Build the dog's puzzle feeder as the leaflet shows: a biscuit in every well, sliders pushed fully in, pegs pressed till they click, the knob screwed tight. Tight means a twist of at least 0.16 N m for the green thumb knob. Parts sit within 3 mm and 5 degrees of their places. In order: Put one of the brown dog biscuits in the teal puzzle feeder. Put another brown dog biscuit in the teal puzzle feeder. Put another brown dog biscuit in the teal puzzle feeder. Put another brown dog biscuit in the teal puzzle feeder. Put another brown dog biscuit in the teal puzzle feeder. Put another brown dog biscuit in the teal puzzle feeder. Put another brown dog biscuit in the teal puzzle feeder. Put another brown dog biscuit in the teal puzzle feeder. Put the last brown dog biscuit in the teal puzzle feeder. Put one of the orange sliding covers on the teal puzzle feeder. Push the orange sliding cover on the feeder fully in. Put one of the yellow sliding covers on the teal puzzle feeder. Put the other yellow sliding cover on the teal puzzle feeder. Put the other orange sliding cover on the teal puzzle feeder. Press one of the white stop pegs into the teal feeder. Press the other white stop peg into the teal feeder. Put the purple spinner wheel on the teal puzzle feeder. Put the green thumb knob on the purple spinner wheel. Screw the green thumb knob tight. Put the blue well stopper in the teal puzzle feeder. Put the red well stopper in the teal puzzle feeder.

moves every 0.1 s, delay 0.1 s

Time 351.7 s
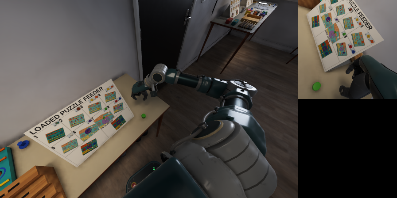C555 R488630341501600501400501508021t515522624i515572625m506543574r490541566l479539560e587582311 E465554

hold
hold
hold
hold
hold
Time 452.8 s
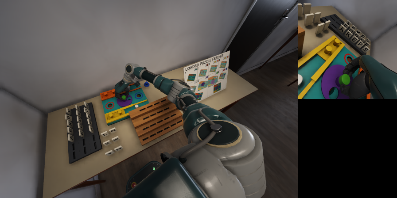C555 R457652361500600500413500451024t515527624i524566625m507566625r490540565l479539558e539596325 E466554

R500499499500501500500t502522493i498487496m499486495r500500497l501501498
R500498499500507500500l501501498
R500498499500515501500r500500497l500501498
R500498499500519501500l500500498
R500498499501519500500r499500497l500500498
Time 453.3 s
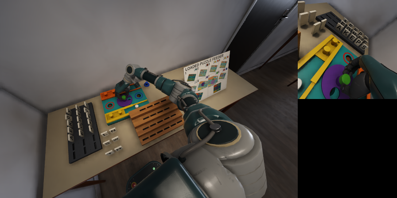C555 R457652361501600500410500457022t514528624i524565625m506565625r491540561l479540555e542597324 E466554

R500498500501515500500
R500498500500510501500t506523492r500501498l500501498
R500498501500508501500
R500498501500507500500t508523493m500486494r500501498
R500498501500507500500
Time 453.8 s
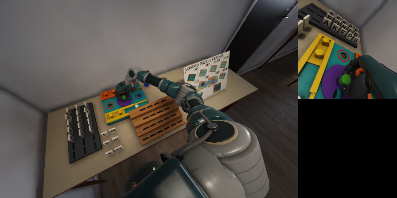C555 R457652361500600500401500484021t512528623i524564625m506565626r490541557l479541552e548599323 E466554

R500498501501507500500
R500498500501507500500t509523493r500502499
R500498500500507500500
R500498500500508501500
R500499499500500500500
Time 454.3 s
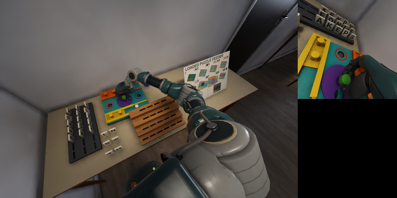C555 R456652361500600500400500496021t512528624i524564625m507565626r490543556l478541551e550600322 E466554

Rt510523492r499500500
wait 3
Rt509521493i498490497m498487494
Rt504510498i499495499m499494498
Rt499500500i500501500m501500500
R500499499t499499500m501501500
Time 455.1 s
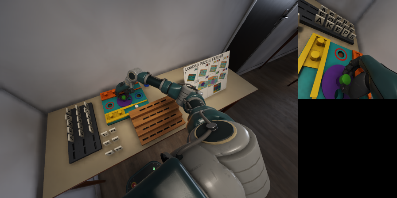C555 R456652360500600500400500495022t515528624i524564625m506565625r490543556l478541551e550600322 E466554

Rt499499500i500502500m500501500
Rt500498500i500502500m500502500
Rt500497500i500504500m500503500
Rt501493500i499507500m500507500r500498504l500499502
Rt501495500m499505499r500499504l500498505
Rt501497500r500498507l500499504
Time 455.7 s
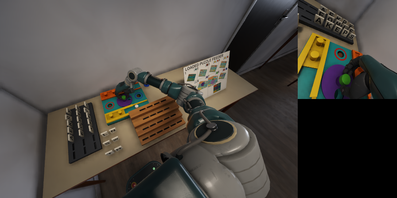C555 R456652361500600500400500496030t513524624i525568625m507570626r490543556l478541551e550600322 E466554

hold
R500493499t501500500r500501503l501500502
R500485499t501502500i500499500r500500503l501499504
R499479502500503501500t501503500
R500478506500507500500t501510498i499496499m500496499r500499500l500500501
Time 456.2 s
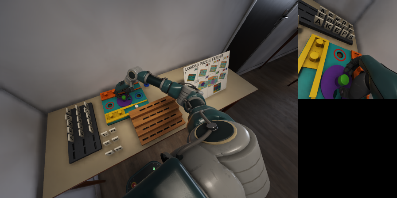C555 R457649361500600500400500496038t515520624i524573625m506574625r490541564l479539557e550599322 E466554

R508483514500511500500t500501500i500499500m500497500r500500501l500500501
R517491522500514500500t500506500i500496500m500497500r500500499l501500500
R524498526500516500500t500496501i500501501m500501501r500500501l501500500
R526502526501517500500m500501500
R525504525501518500500
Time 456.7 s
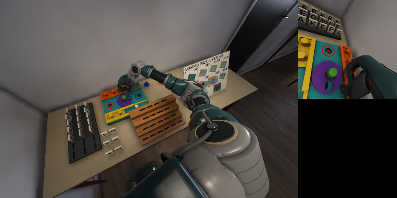C555 R463643370500600499402500517029t515527624i524570625m506571625r490540565l479539559e555596323 E466554

R524505523500518500500
R523504522500518500500
R524504522501518500500
R526505524501518500500
R528504526500518500500
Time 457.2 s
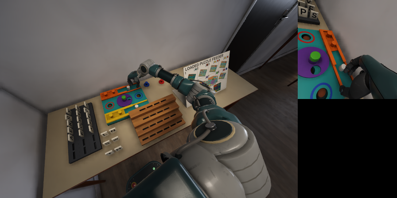C555 R475645383500600499411500546034t515523624i523571626m506572625r490540566l479539559e561595321 E466554

R530503528500518500500
R531502530501517499500
R531500529501517499500
R529497527501517500500
R523499521501514500500
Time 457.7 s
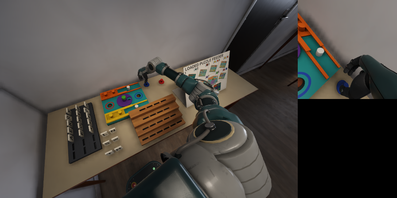C555 R492647400500600500434500575034t515523624i523571626m506572625r490540566l479539559e563594321 E465554

R516502514500509500500e498496503
R508503507500505500500
hold
R500500498
hold
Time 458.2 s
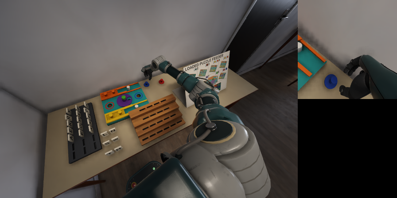C555 R499648408499600500447500584034t515523624i523571626m506572625r490540566l479539559e563592322 E466554

hold
R498504497
R495511496500499499500
R492517495
R491519495
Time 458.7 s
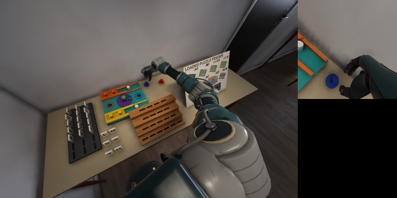C555 R499650407500600500446500584034t515523624i523571626m506572625r490540566l479539559e562593322 E466554

R494520496
R497518497
R500515498
R500513498
R500509498501500500500
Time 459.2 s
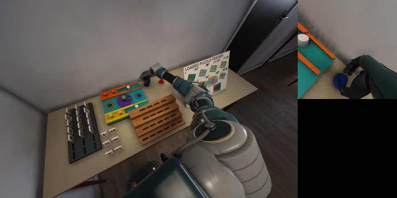C555 R496660406500600500446500584034t515523624i523571626m506572625r490540566l479539559e558597321 E466554

R500503498
hold
Rt500501500i500497499
Rt500504500i500493499m500496500
Ri500494500m500496501
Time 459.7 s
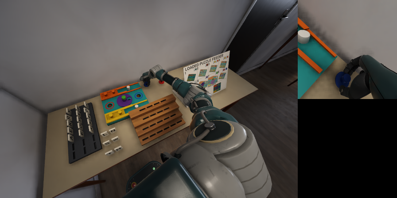C555 R496664406500600500446500584034t515523624i523571626m506572625r490540566l479539559e558598320 E466554

Rt500504500
Rt500504500i500496500m500496500
Ri500495500m500494500
Rt499503500i500495500
Rt499504500i500495500m500495500
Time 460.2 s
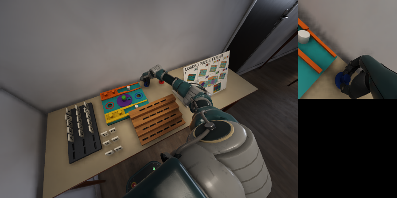C555 R496664406500600501446500584020t516529624i523563625m506565625r490540566l479539559e558598320 E466554

Ri500494500m500494500
Rt500499500i500499500
Rt501502499i500498499m500499499
Rt501508498i499497498m500499498r500500499
Rt501512497i499496498m500498498r500500497l500500497
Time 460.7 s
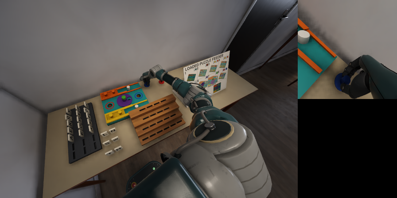C555 R496663406500600501446500584016t515528625i524559626m506559626r490540566l479539559e558598320 E466554

Rt501510498
Rt501508498i499495499m500496499r500500497
Rr500500497l501501498
Rl501501498
Rt501508498i499494498r500500497l501501498
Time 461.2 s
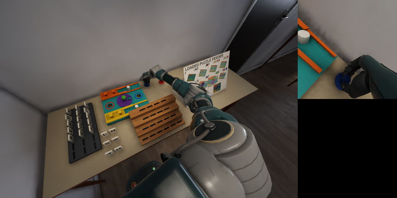C555 R496664406500600501446500584013t515532624i524559626m506560625r490540562l479539556e558598320 E466554

R500494498t501509498l500500498
R499487496m500496498r500501497l500500498
R499479487500501500500l500500498
R497473476499502500500t501510497r500501498l500501498
R494472466499503500500m499496498r500501498
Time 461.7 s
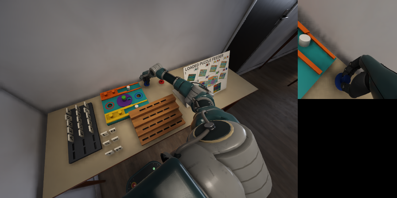C555 R496660405500600501446500584013t515531624i524559626m507560625r490541558l479540553e561597320 E465554

R488476460500503500500t501511497i499494498m499495498l500501499
R482485456500502500500r500501499
R477494455499502500500r499502499
R475501460499503500500
R476505466500503500500
